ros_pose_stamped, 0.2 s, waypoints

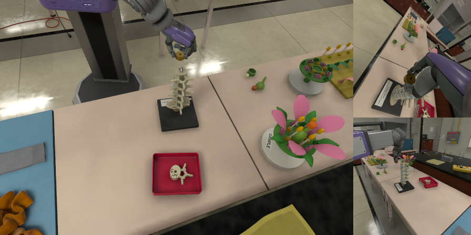R 479 517 1072, 1 0 -100, -7 100 0, 25, tips 15 24 122, 24 64 123, 6 65 122, -8 28 64, -17 31 56. Base. Camera 1023 482 1551, -51 4 -86, -1 100 6
pose: {position: {x: 0.4795, y: 0.5167, z: 1.0717}, orientation: {x: -0.035, y: 0.999, z: 0.002, w: 0.003}}
gripper: {position: 0.0250}
thumb: {thumb_x: 0.0152, thumb_y: 0.0245, thumb_z: 0.1217}
index: {index_x: 0.0238, index_y: 0.0639, index_z: 0.1231}
middle: {middle_x: 0.0061, middle_y: 0.0651, middle_z: 0.1225}
ring: {ring_x: -0.0076, ring_y: 0.0283, ring_z: 0.0642}
little: {little_x: -0.0172, little_y: 0.0312, little_z: 0.0564}
base: {forward: 0.0000, left: 0.0000, turn_left: 0.000}

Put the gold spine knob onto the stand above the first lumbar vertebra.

pose: {position: {x: 0.5132, y: 0.5200, z: 1.0897}, orientation: {x: -0.122, y: 0.993, z: 0.002, w: 0.002}}
gripper: {position: 0.0106}
thumb: {thumb_x: 0.0164, thumb_y: 0.0367, thumb_z: 0.1186}
index: {index_x: 0.0227, index_y: 0.0569, index_z: 0.1211}
middle: {middle_x: 0.0060, middle_y: 0.0597, middle_z: 0.1206}
ring: {ring_x: -0.0077, ring_y: 0.0283, ring_z: 0.0633}
little: {little_x: -0.0168, little_y: 0.0313, little_z: 0.0569}
base: {forward: 0.0001, left: 0.0000, turn_left: 0.000}
